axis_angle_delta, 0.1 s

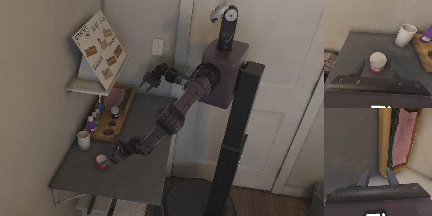R 558 -147 118, 55 4 -83, 78 34 53, 45. L 435 478 66, 76 21 -61, 27 -96 0, 74. Base. Camera -232 1370 1160, 32 -75 -57, -90 -44 7

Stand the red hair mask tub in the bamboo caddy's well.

right position: 0.0 0.0 0.0; rotation: 0.84 -0.52 0.12 0.1
left position: 1.1 0.2 -0.9
base: 0.0 0.0 0.0
